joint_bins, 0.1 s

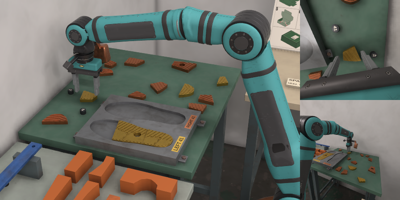R joints -4 17 86 0 77 85, 821 57 43, 0 0 -100, 99 16 0, 65. Camera -86 1304 930, 40 -76 -52, -89 -46 -1

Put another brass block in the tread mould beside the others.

128 128 128 128 128 128 151
